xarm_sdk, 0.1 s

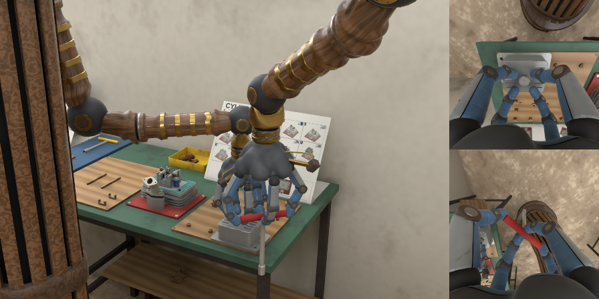R 314 -353 239, 0 0 -100, -91 42 0, 103, tips 0 -61 178, 14 0 178, 0 61 178, -13 0 178. L 480 -101 81, 0 0 -100, -91 42 0, 41, tips 0 31 178, 31 0 179, 0 -30 179, -30 0 179. Base. Camera -441 -1088 807, 61 70 -36, 75 -66 0
right.set_servo_cartesian([313.9, -352.6, 238.5, 179.8, 0.0, -114.9])
right.set_gripper_position(448)
right.move_thumb(0.0, -61.0, 177.9)
right.move_index(14.4, -0.4, 177.8)
right.move_middle(-0.1, 61.5, 177.8)
right.move_ring(-13.2, -0.2, 177.9)
left.set_servo_cartesian([479.8, -101.2, 81.1, 179.9, 0.0, -115.1])
left.set_gripper_position(179)
left.move_thumb(0.0, 30.5, 178.5)
left.move_index(30.8, 0.1, 178.7)
left.move_middle(-0.2, -30.2, 178.9)
left.move_ring(-30.1, 0.0, 178.7)
base.move(0.0, 0.0, 0.0)

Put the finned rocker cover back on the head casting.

right.set_servo_cartesian([314.0, -352.7, 238.8, 179.8, 0.0, -114.9])
right.set_gripper_position(384)
right.move_thumb(-1.0, -31.0, 168.9)
right.move_index(-19.7, -0.4, 151.8)
right.move_middle(1.3, 20.5, 163.8)
right.move_ring(20.8, -0.1, 152.9)
left.set_servo_cartesian([479.5, -101.0, 73.1, 179.9, -0.1, -115.1])
left.set_gripper_position(180)
left.move_thumb(0.0, 30.8, 178.4)
left.move_index(31.2, 0.1, 179.0)
left.move_middle(-0.2, -30.5, 179.0)
left.move_ring(-30.4, 0.0, 178.9)
base.move(0.2, 0.0, 0.0)
